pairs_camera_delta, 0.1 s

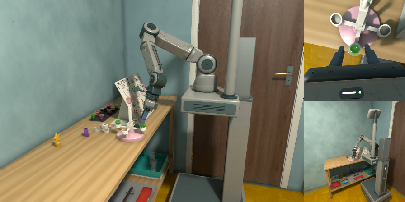R -48 98 1203, -35 90 25, -1 -27 96, 52. Base. Camera 525, 0 -96 -27

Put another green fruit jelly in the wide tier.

position x=-7 y=-51 z=-12 rotation rx=+0.0 ry=+6.3 rz=+1.8 | base forward=+0 left=+0 turn_left=+0.0
